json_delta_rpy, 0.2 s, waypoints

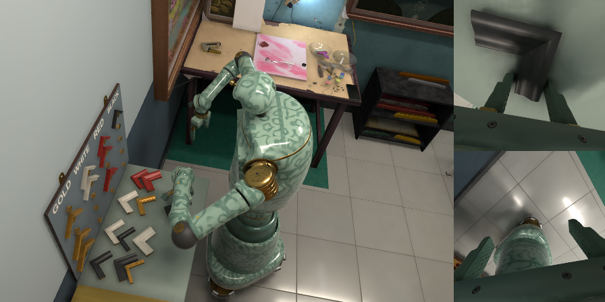R 300 -377 -8, 0 1 -100, -56 -83 0, 110. L 354 109 15, 0 0 -100, 41 -91 0, 47. Base. Camera 322 1000 1389, -9 -67 -74, -99 0 12

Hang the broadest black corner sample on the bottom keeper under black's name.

{"left": {"position": {"x": -0.6, "y": 0.2, "z": -0.4}, "rotation": {"roll": 0.0, "pitch": -0.1, "yaw": 0.0}, "grip": 0.07}}
